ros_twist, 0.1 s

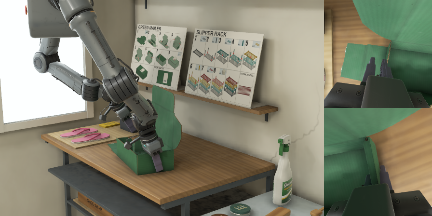R 373 -50 22, 29 5 -96, 17 -98 0, 13. L 315 230 114, 49 20 -85, 17 -98 -14, 16. Base. Camera -10 -1869 695, 21 95 -23, 98 -22 0

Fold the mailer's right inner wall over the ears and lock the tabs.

right_twist: {linear: {x: 0.000, y: 0.000, z: 0.000}, angular: {x: 0.00, y: 0.00, z: 0.00}}
right_gripper: {position: 0.000}
left_twist: {linear: {x: 0.003, y: 0.012, z: 0.007}, angular: {x: 0.04, y: -0.04, z: 0.01}}
left_gripper: {position: 0.016}
cmd_vel: {linear: {x: 0.000, y: 0.000}, angular: {z: 0.00}}
